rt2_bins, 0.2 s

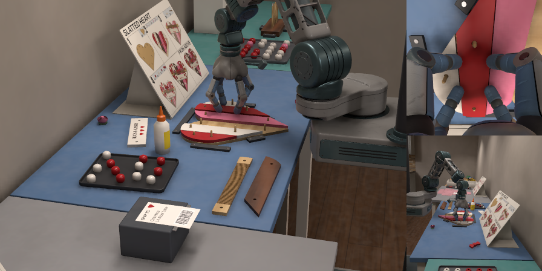R 440 -108 35, 0 1 -100, 71 71 0, 56, tips 0 -38 156, 38 0 156, 0 38 156, -38 0 156. Base. Camera 2 1707 783, 25 -87 -41, -96 -27 -1

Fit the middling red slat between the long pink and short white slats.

0 128 128 128 128 128 128 189 128 120 132 139 128 134 128 139 135 118 128 134 128 128 128
